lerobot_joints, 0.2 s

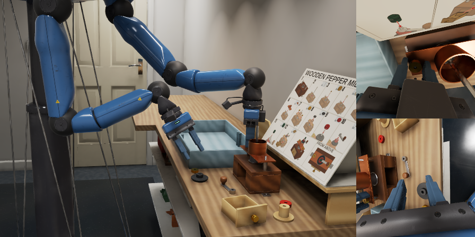R joints -22 -3 118 -16 -83 -101, 509 -106 117, 58 -5 -81, -71 -53 -47, 42. L joints -15 45 54 0 -98 22, 663 56 122, 1 0 -100, 12 -99 0, 33. Torso joints 774. Base. Camera 837 -1233 505, -31 92 -23, 94 33 2
{"right_j1.pos": -22.1, "right_j2.pos": -2.8, "right_j3.pos": 117.7, "right_j4.pos": -15.6, "right_j5.pos": -82.7, "right_j6.pos": -101.2, "right_grip.pos": 45, "left_j1.pos": -15.5, "left_j2.pos": 45.3, "left_j3.pos": 53.6, "left_j4.pos": -0.3, "left_j5.pos": -98.5, "left_j6.pos": 22.3, "left_grip.pos": 35, "t1.pos": 774.3, "forward.pos": 0.0, "left.pos": 0.0, "turn_left.pos": 0.0}

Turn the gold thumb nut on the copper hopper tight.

{"right_j1.pos": -22.1, "right_j2.pos": -2.8, "right_j3.pos": 117.7, "right_j4.pos": -15.6, "right_j5.pos": -82.7, "right_j6.pos": -101.2, "right_grip.pos": 45, "left_j1.pos": -15.4, "left_j2.pos": 45.1, "left_j3.pos": 54.2, "left_j4.pos": 0.0, "left_j5.pos": -98.8, "left_j6.pos": 49.3, "left_grip.pos": 35, "t1.pos": 774.3, "forward.pos": 0.0, "left.pos": -0.1, "turn_left.pos": 0.0}
